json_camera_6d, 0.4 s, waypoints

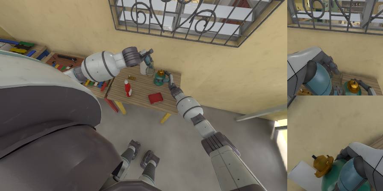R 160 -191 940, -81 -34 47, 54 -75 39, 99, tips 21 -6 154, 30 114 155, 6 112 155. L 51 -238 714, 53 31 79, 19 87 -46, 33, tips 21 -31 153, 34 -84 154, 9 -85 154. Base. Camera 835, 0 -45 -89
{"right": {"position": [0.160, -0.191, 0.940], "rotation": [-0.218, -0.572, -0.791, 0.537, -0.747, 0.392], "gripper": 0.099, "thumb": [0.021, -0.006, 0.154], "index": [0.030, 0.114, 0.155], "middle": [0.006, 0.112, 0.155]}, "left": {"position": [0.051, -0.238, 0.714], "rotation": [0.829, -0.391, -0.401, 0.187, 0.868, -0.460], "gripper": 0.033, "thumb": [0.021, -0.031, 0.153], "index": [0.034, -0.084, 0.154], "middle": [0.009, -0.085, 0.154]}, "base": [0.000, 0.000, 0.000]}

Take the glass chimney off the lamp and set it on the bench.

{"right": {"position": [0.160, -0.190, 0.941], "rotation": [-0.218, -0.568, -0.794, 0.538, -0.748, 0.388], "gripper": 0.084, "thumb": [0.019, 0.030, 0.157], "index": [0.029, 0.082, 0.153], "middle": [0.006, 0.094, 0.152]}, "left": {"position": [0.031, -0.184, 0.794], "rotation": [0.823, -0.439, -0.359, 0.252, 0.850, -0.462], "gripper": 0.018, "thumb": [0.025, -0.068, 0.140], "index": [0.031, -0.064, 0.148], "middle": [0.008, -0.068, 0.148]}, "base": [0.000, 0.000, 0.000]}
